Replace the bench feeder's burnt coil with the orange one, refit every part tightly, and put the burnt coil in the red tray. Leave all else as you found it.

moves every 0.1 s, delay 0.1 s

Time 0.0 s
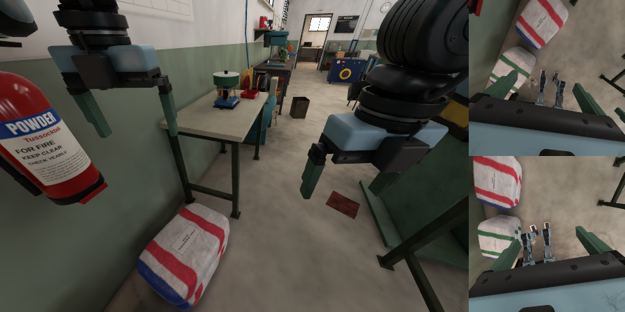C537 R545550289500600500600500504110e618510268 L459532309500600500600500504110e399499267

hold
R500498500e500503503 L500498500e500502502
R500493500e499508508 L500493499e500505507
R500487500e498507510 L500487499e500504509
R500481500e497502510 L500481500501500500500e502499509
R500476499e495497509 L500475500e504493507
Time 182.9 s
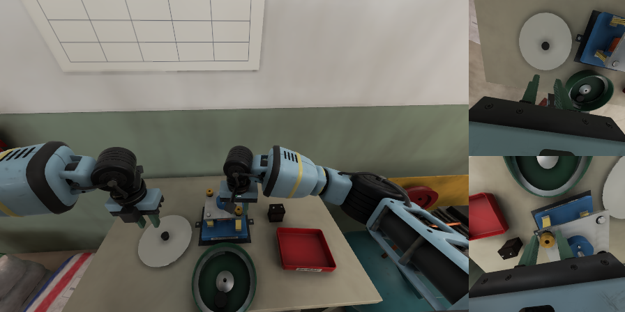C537 R504617324500600500400500494034e578569303 L440605308500600500600500505030e373541271

R500500500499443500500
R500500501499443500500
R500499501499444500500
R500499500499443500500
R500500500499443500500
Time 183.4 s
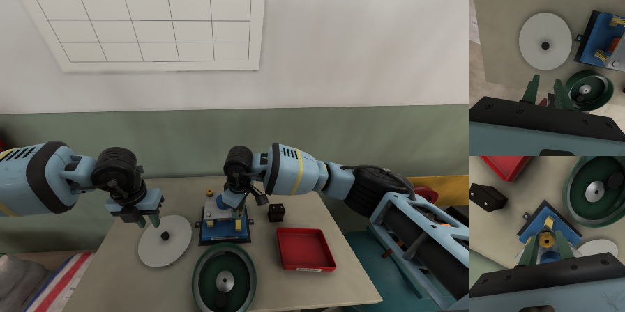C537 R504616325500600500456500410034e579564304 L440605308500600500600500505030e373541271

R500500500500443500500
R500500500500444500500
R500500500499443500500
R500500500499444500500
R500500500499444500500
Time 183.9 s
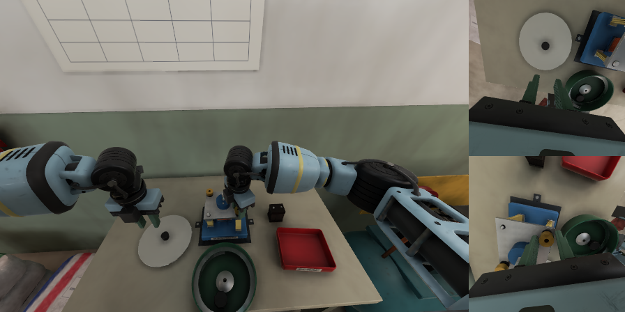C537 R504616325500600500555500417034e579561305 L440605308500600500600500505030e373541271

R500500500500443500500
R500500500500443500500
R500500500499446499500
R500500500499460499500
R499500500500476500500
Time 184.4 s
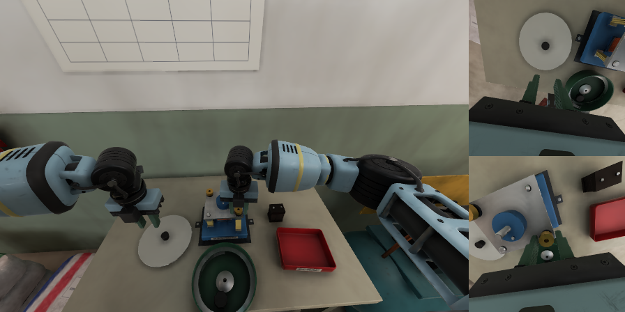C537 R504616324500600500600500504034e579558306 L440605308500600500600500505030e373541271

R500500500500489500500
hold
R500500500500500500500
R500500500500501500466
hold
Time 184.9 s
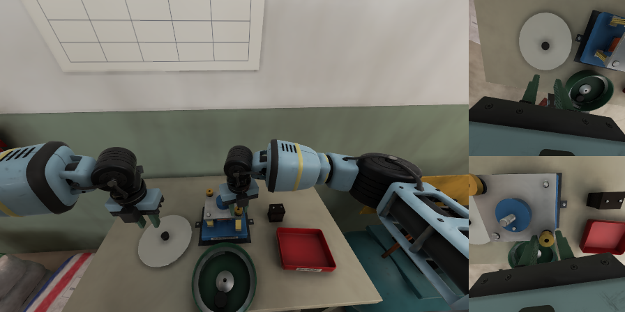C537 R504616324500600500596500526034e579558306 L440605308500600500600500505030e373541271

R500500500
hold
R500500500500504500500
R500500500500523500500
R500500500501544500500
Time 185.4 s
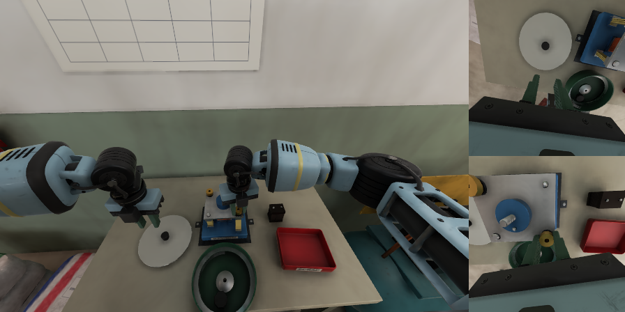C537 R504616324500600500597500524025e579558306 L440605308500600500600500505030e373541271

R500500500501554500500
R500500500501557501500
R500500500501556500500
R500500500501556500500
R500500500501557500500
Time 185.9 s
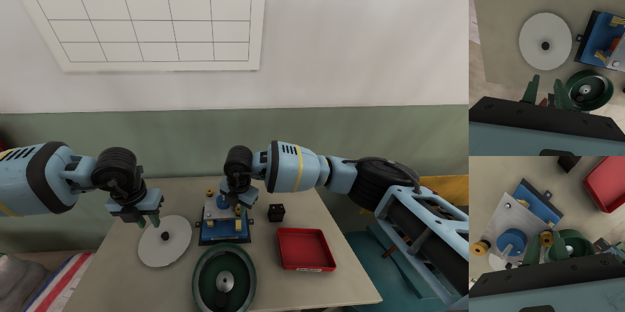C537 R504616324500600500577500436025e579560305 L440605308500600500600500505030e373541271

R501500500501557500500
R501500499501557500500
R501500499501556500500
R501501499501557500500
R501501499501557500500
